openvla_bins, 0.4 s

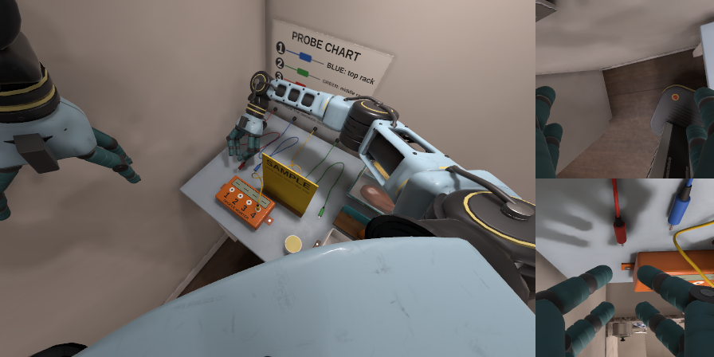R -95 -80 598, -39 86 33, 81 49 -33, 20, tips 19 -18 131, 19 18 131, -19 17 131, -19 -17 131. L -273 3 249, -42 53 74, 71 -31 63, 112, tips 19 66 131, 19 -66 131, -19 -66 131, -19 66 131. Base. Head -20 60. Camera 552, 0 -50 -87

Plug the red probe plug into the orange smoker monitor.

128 132 136 127 118 123 45 128 128 128 128 128 128 128 128 128 128 128 128 128 128 128 128 128 128 255 128 128 128 128 128 128 128 128 128 128 128 128 128 128 128 128 128
